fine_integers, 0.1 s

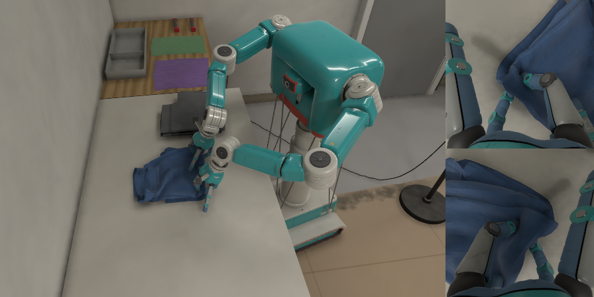R 550 20 21, 29 -21 -93, -75 56 -36, 16, tips 0 -10 124, 94 0 110, 0 19 124, -94 0 111. L 596 196 18, 41 -12 -90, 88 -22 43, 5, tips 0 9 122, 91 0 113, 0 -10 122, -93 0 111. Base. Camera 823 923 946, -28 -67 -69, -92 39 0
55037,1953,2089,-13138,26258,-4840,1554,0,-1023,12383,9438,0,11024,0,1872,12397,-9384,0,11070,59624,19560,1830,21797,16918,3568,511,0,876,12188,9095,0,11317,0,-975,12157,-9328,0,11079,0,0,0

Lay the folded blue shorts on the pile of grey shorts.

55392,1714,1972,-12922,25798,-5875,54,0,-428,12288,9655,0,10822,0,1712,12302,-9694,0,10773,59718,19689,1591,21831,16943,3576,8,0,-1054,10849,8645,0,11615,0,1727,10151,-8836,0,11474,-1,0,2
